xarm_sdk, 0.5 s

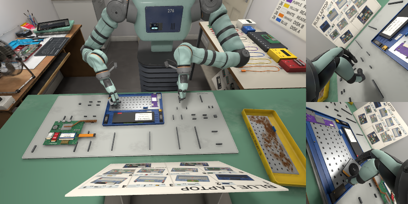R 411 -259 50, 0 0 -100, 88 47 0, 53, tips 13 6 105, 18 72 106, 4 72 105. L 433 69 78, 0 0 -100, -100 -3 0, 12, tips 14 -22 90, 14 -57 92, 5 -36 62. Base. Camera 928 -59 581, -68 -1 -73, 1 100 -1
right.set_servo_cartesian([410.6, -259.4, 50.4, -179.9, 0.2, 117.8])
right.set_gripper_position(558)
right.move_thumb(12.7, 6.4, 104.5)
right.move_index(17.8, 71.9, 105.8)
right.move_middle(3.6, 72.0, 105.2)
left.set_servo_cartesian([432.5, 69.0, 78.4, 179.9, 0.1, -88.2])
left.set_gripper_position(130)
left.move_thumb(14.1, -21.6, 90.5)
left.move_index(14.3, -56.6, 91.8)
left.move_middle(5.5, -36.4, 62.1)
base.move(0.0, 0.0, 0.0)

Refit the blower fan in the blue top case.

right.set_servo_cartesian([389.6, -140.9, 54.3, -180.5, -0.1, 96.8])
right.set_gripper_position(402)
right.move_thumb(12.7, 11.2, 104.5)
right.move_index(17.8, 70.1, 105.8)
right.move_middle(3.6, 70.1, 105.0)
left.set_servo_cartesian([432.7, 69.0, 78.8, 179.8, 0.1, -88.1])
left.set_gripper_position(129)
left.move_thumb(14.2, -21.6, 90.5)
left.move_index(14.3, -56.6, 91.7)
left.move_middle(5.5, -36.5, 62.2)
